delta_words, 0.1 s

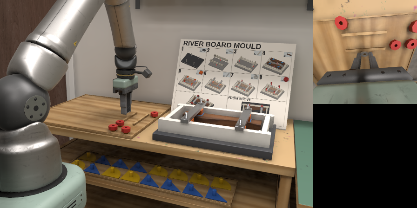R -106 336 1120, -1 100 1, -36 0 -93, 23. Base. Camera 375, 0 27 96, 100 -2 0

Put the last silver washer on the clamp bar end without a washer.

R right 26 up 25 near 26 tipaway 1 tipleft 3 close 10 B500500500
